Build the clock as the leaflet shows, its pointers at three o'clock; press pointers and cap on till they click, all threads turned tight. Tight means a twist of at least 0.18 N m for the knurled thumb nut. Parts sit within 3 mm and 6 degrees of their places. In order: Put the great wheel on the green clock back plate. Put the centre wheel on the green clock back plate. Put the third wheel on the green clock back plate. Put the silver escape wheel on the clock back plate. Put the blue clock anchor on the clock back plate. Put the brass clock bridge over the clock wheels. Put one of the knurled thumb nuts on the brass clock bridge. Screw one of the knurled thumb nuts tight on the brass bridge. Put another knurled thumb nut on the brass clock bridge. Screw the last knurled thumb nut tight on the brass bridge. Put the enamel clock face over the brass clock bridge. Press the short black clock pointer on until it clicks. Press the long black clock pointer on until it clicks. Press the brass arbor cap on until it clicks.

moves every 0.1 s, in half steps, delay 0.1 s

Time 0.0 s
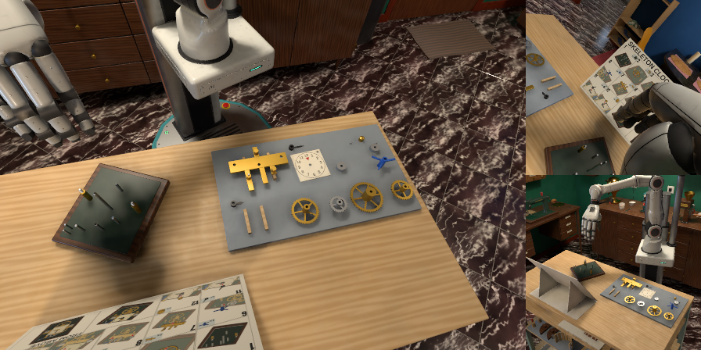C561 R423592337500600500556500417136t521485675i530648677m506649678r482650673l460647646e461514444

hold
B495499500
B482497500
B467495500
R496498507 B460495500
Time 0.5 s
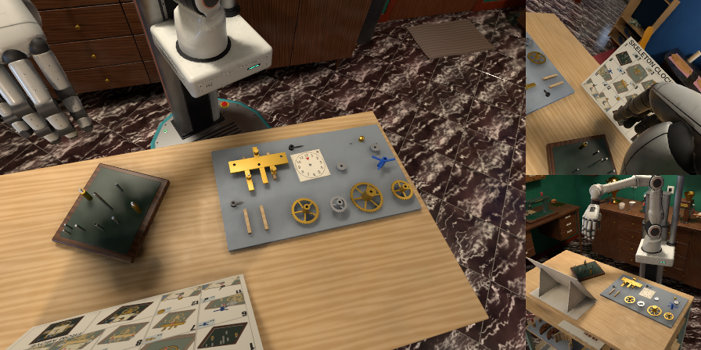C561 R417592344500600501556501417136t521485675i530649677m506649678r482650673l460647646e457514449

B464495500
B478497500
hold
hold
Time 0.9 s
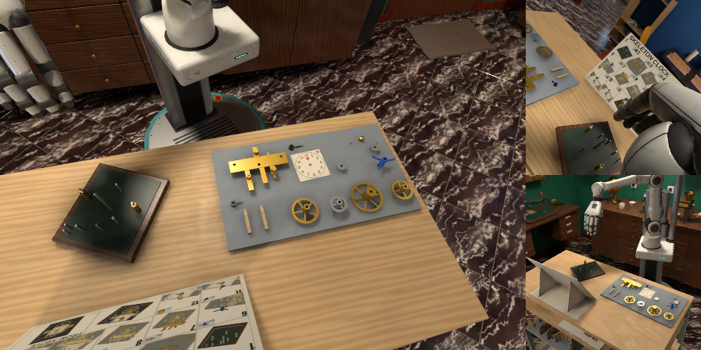C561 R411592351500600500555500417136t521484675i530649677m506649678r482650673l460647646e450514457

hold
hold
hold
hold
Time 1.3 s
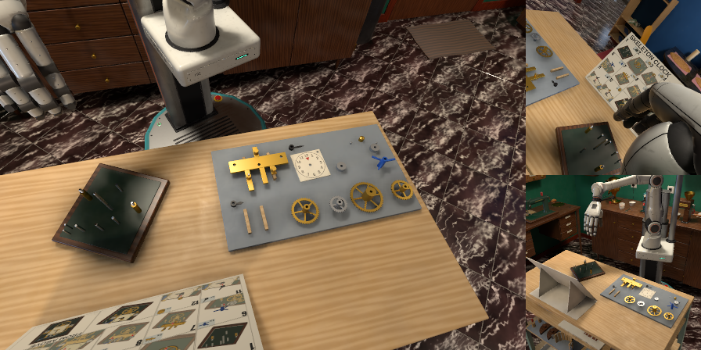C561 R412592351500600500556500417136t521484675i530649677m506649678r482650673l460647646e450514457

hold
R501502501
R501514501e500516500
R500532500e500534500
R500544500e499544499
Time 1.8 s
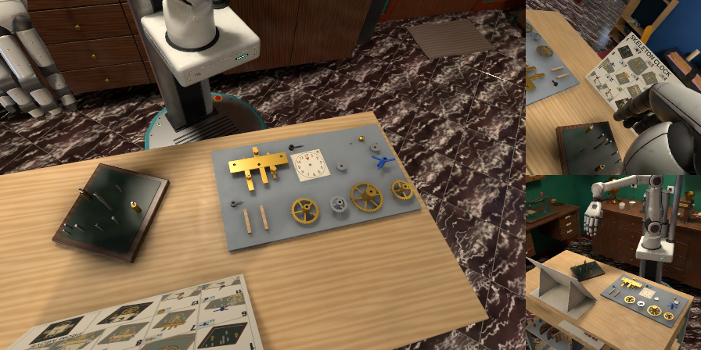C561 R412596351500600500556500417136t521484675i530649677m506649678r482650673l460647646e450517457

R500550500e499544499
R501550501e500542500
R501544501e500542500
R501534501e501542501
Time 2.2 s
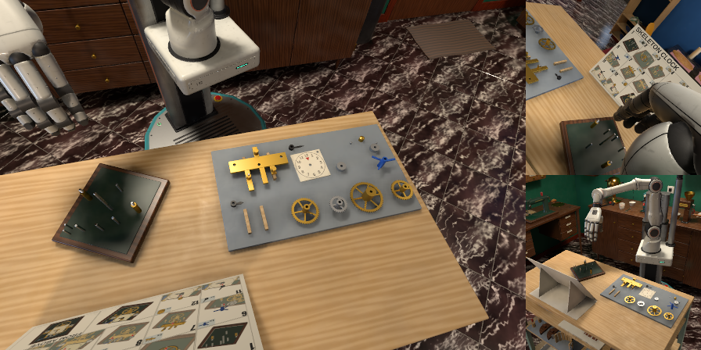C561 R412605351500600500556500417136t521484675i530649677m506649678r482650673l460647646e450527457

R500518500e501534501
hold
hold
hold
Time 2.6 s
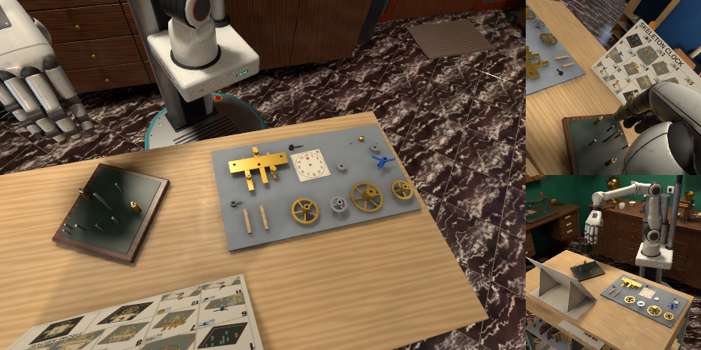C561 R412608351500600500556500417136t521484675i530649677m506649678r482650673l460647646e450531457

R501502501
hold
hold
Ri501500500r500489502l500498501
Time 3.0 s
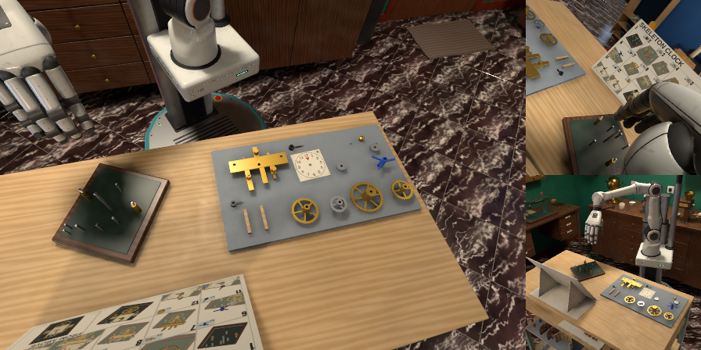C561 R412609351500600500556500417136t521484675i530649677m506649678r482650673l460647646e450531457

Ri502500500m502500500r500447494l502472509
Ri503500500m503500500r502413457l508428497
Rr504430429l510415458
Rr502471435l506448433
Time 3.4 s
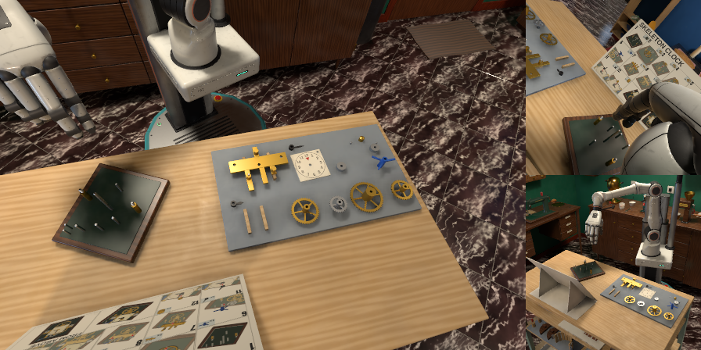C561 R412609351500600500555500417136t521484675i533648677m508649678r485557613l469557621e450531457

Rr501496468l502486453
Rl500502479
Rr500500497l501501495
R508500497t500505501i501492501m500494500l501501496
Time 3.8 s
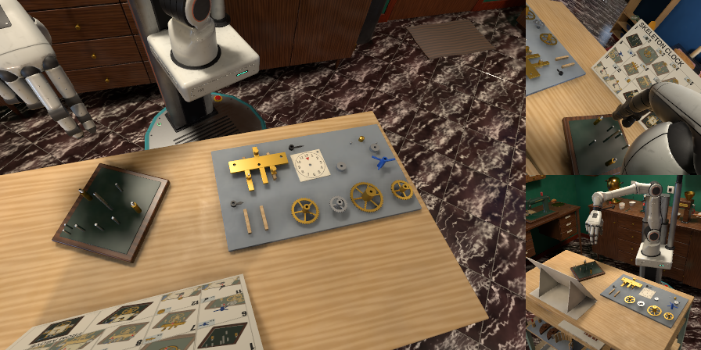C561 R412609351500600500556500417136t521484675i533648677m509649678r486557594l470555587e450531457

R521500493500498500500t500511501i501486501m500489500
R535500490500496500500t500512501i500487500m500488500
R546498484500492500500t500513500i500489500m500488500
R559498479500486500500t500512500i500488500m500488500
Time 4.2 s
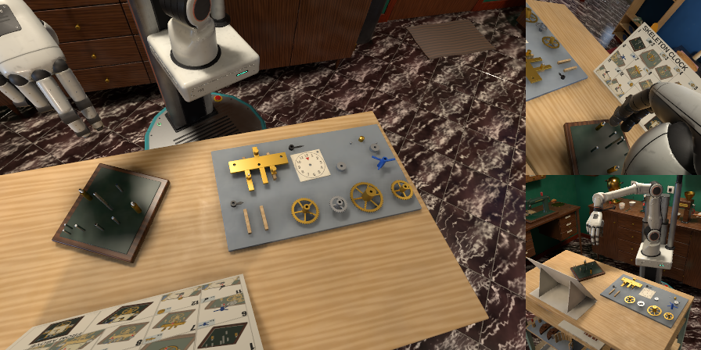C561 R420609348500600501559501419108t522501677i534629678m508633678r486557594l470556585e450531458

R565498477500482500500t500512500i500488500m501488500
R569500475499478499500t500513500i500489500m501488500
R568500477499476499500t500511500i500490500m500488500
R563498478499474499500t500510500i500495500m500490500
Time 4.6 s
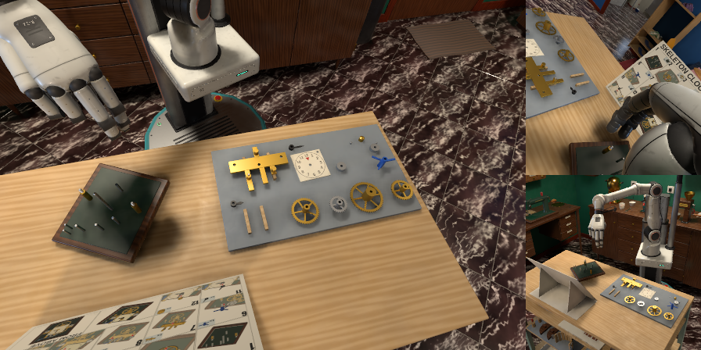C561 R435609343499600501572501431078t522517677i534614678m509616678r486557594l470556585e450531455

R559498479499474499500t500503500i500496500m500495500
R558500481499474499500t500503500m500497500
R555498481499476499500t500503500i500497500m500497500r500500499l500500499
R554500482500474497500t500501500i500499500m500499500r500501500
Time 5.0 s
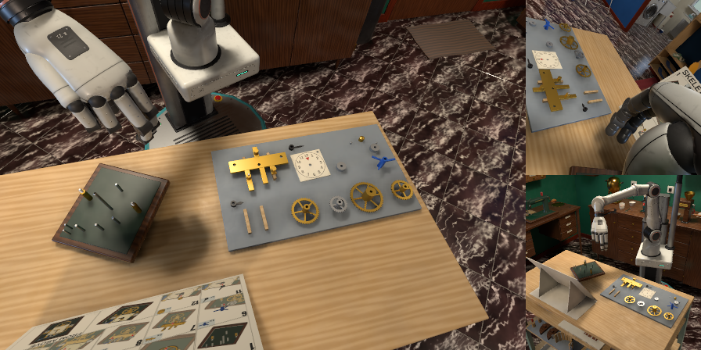C561 R447609338499600500584501446069t522521677i534611678m509611678r486557593l470556585e448532450

R554500482500474497500i500501500r500500501
R549500481500476497500i500501500r500500501
R549500484499476499500
R548500485499474499500
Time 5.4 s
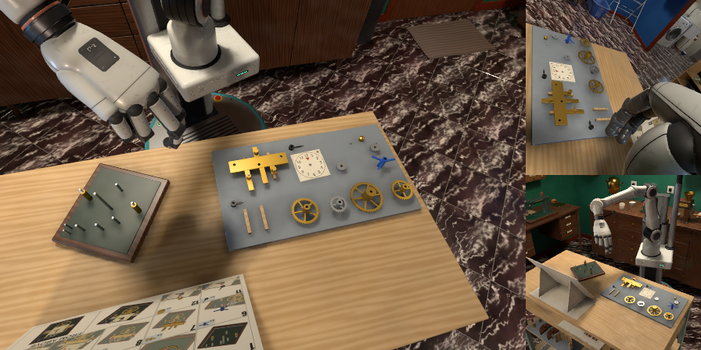C561 R457609335499600500592501461070t522521677i534612678m509612678r486557594l469556584e448533443

R546500484500474497500
R546500484500476497500
R545502485499476499500
R544502487499476499500
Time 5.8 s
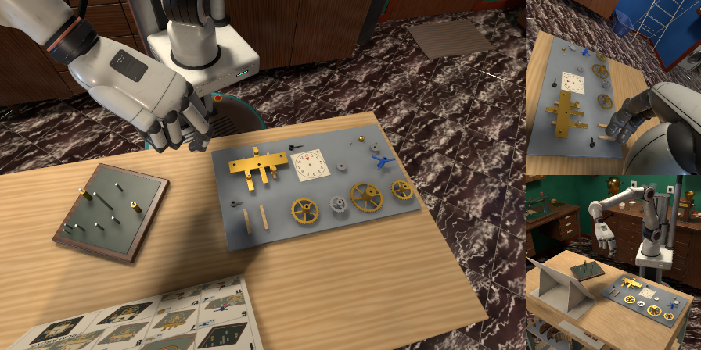C561 R468609331499600500598500482070t522520677i534612678m509612678r486557594l469556584e448535435

R542502485501476499500
R534502488501480499500
R527506490499484499500
R516504496499490499500
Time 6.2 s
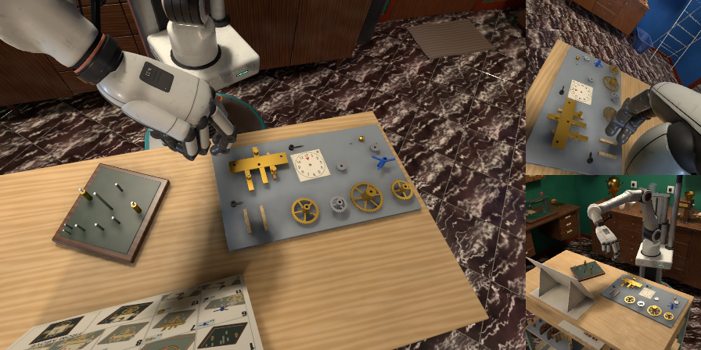C561 R475610328500600500600500496070t522520677i534612678m509612678r486557594l469556584e449537427

R508502500
hold
hold
hold
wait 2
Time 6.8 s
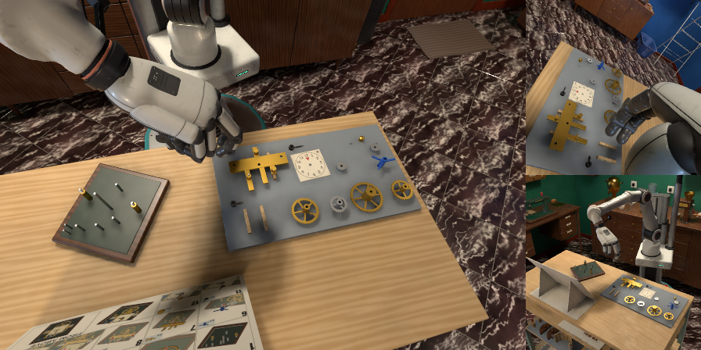C561 R476611328500600500600500497070t522520677i534612678m509612678r486557594l469556584e449538426

R499496501
hold
R499498504
hold
R500498503
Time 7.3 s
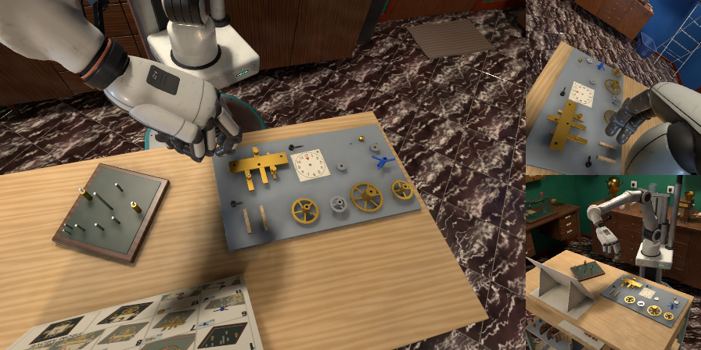C561 R476610328500600500600500497070t522520677i534612678m509612678r486557594l469556584e449537427

R504498501t500503500i500497500m500497500
R525502500t500509500i500491500m500491500
R549506498t500512500i500488500m500488500
R575512498t500511500i500488500m500488500
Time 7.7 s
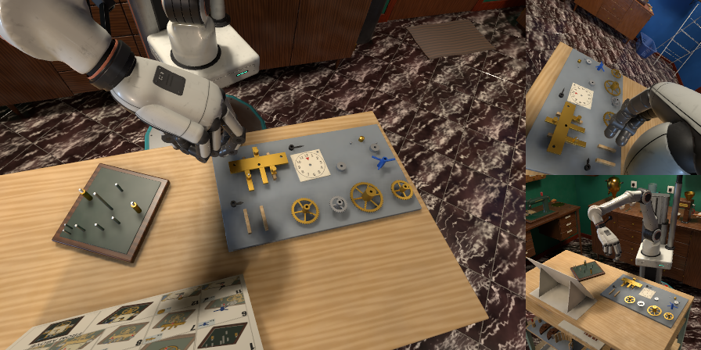C561 R483611328500600500600500497049t522530677i534601678m509601678r486557594l469556584e450538426

R595514497t500508500i500495500m500495500
R603518497t500503500i500497500m500497500
R609522497499502499500t500499500
R606524497t500503499i500496499m500497499r500500499l501500499
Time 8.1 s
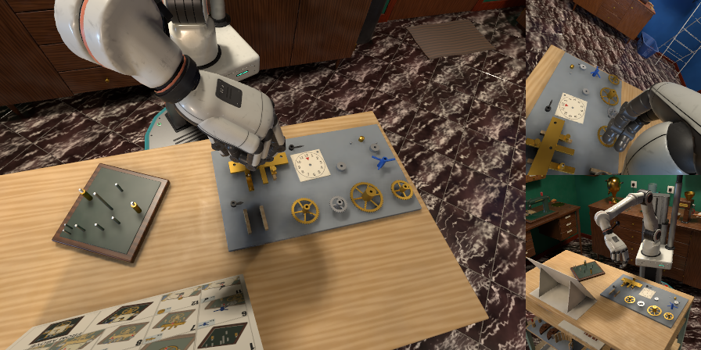C561 R502615327499600501600501497041t522535677i534597678m509597678r486557594l469556584e456539424

R609524497497502497500t500502500i500499500m500499500r500501500l501500500
R607526496497504497500t500503500i500499500m500499500
R605526496t499500500i500501500m500501500r500500501
R605528496497502497500i500501500m500501500
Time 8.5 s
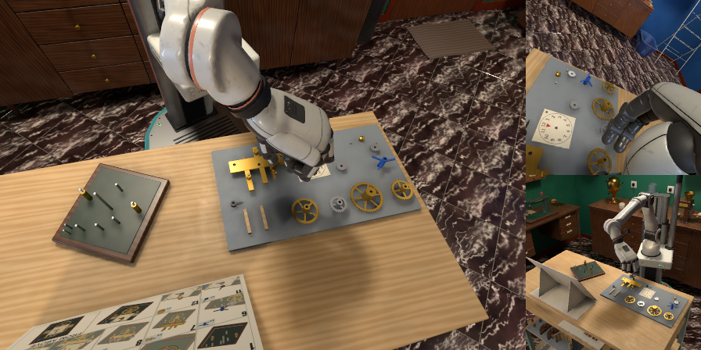C561 R529622326499600501600501495037t521537676i534595678m509596678r486557594l470556584e463541420

R606528497497502497500
R605530499497504497500
R603530497
R605532496
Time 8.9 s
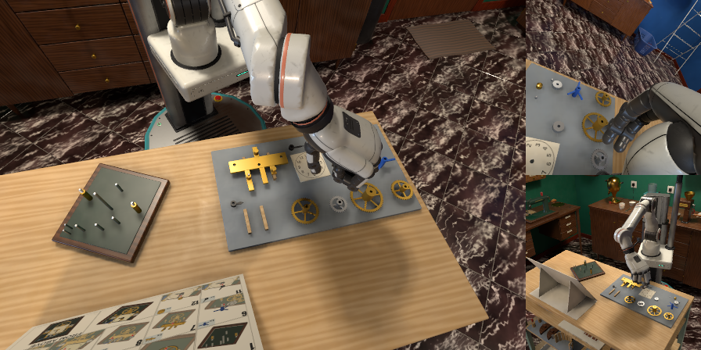C561 R549628326499600501600502493038t521537676i534596678m509596678r486557594l470556584e473547414

R602534496497502497500
R593532496497504497500
R581528498
R558522498
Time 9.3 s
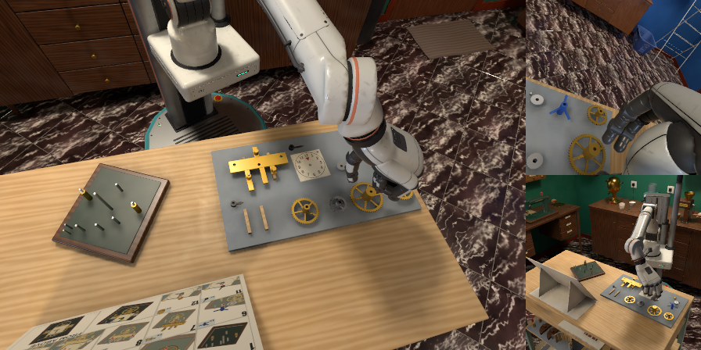C561 R569636325498600501600502491038t521537676i534596678m509596678r486557594l470556584e483554409

R538518498499502496500
R520510497
R506502500
hold
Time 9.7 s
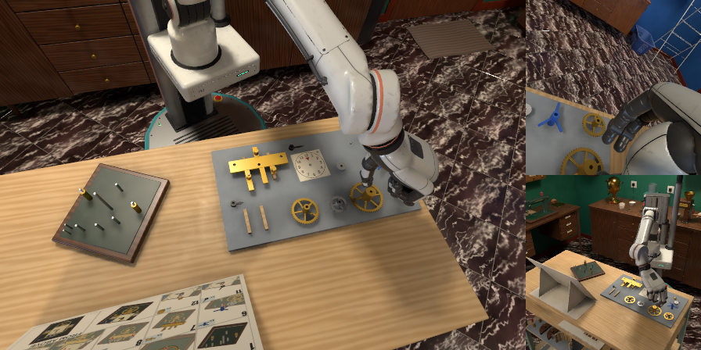C561 R575638325499600501600501490038t521537676i534596678m509596678r486557594l470556584e485557407

hold
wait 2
R497498500
R496498499
hold
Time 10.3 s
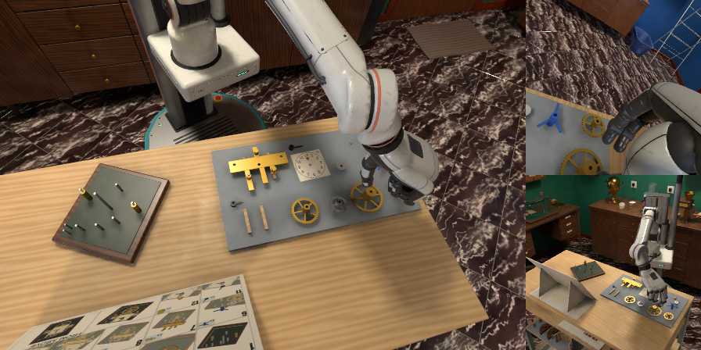C561 R575638324500600500600500490038t521537676i534596678m509596678r486557594l470556584e485556407

hold
hold
R497514506
R494530509
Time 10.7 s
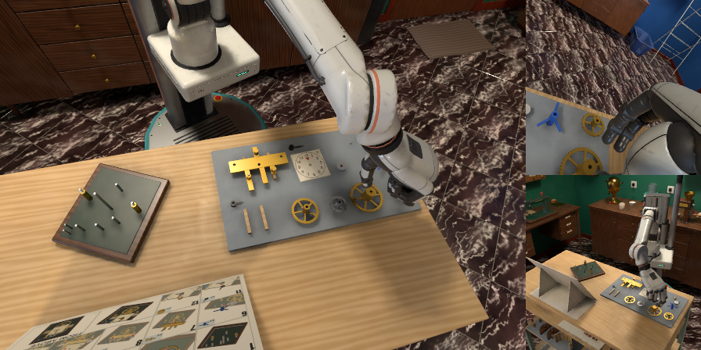C561 R574639325500600500600500490038t521537676i534596678m509596678r486557594l470556584e485556407

R494538509
R496534507
R499532504
R499530501
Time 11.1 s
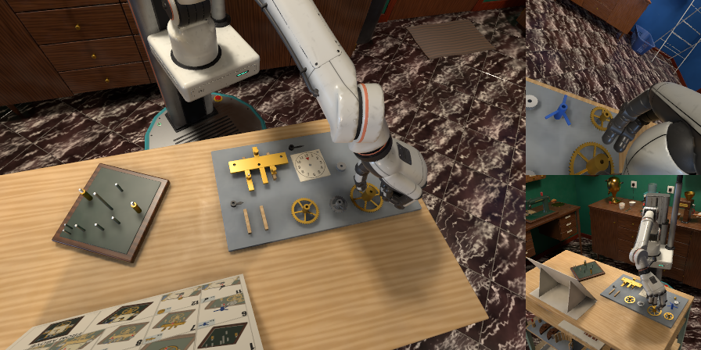C561 R574648326500600501600500490038t521537676i534596678m509596678r486557594l470556584e485557407

R497524500
R499518501t500502500i500498500m500497500
R499512501t500504500i500495500m500495500
R499508501t500504500m500495500
